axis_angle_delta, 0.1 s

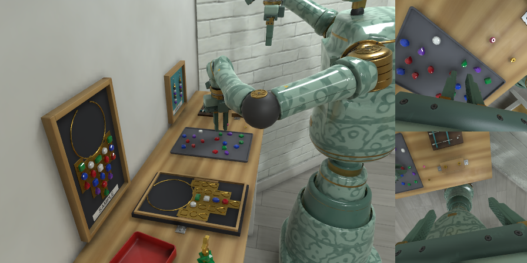R 334 -100 301, 0 0 -100, 0 -100 0, 110. L 470 160 47, -1 1 -100, -91 -41 1, 20. Base. Camera 301 1080 558, 23 -84 -49, -97 -25 -4

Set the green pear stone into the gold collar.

right position: 0.0 0.0 0.0
left position: 0.4 -1.6 -1.2; rotation: -0.23 0.08 -0.97 2.3
base: 0.0 0.0 0.0
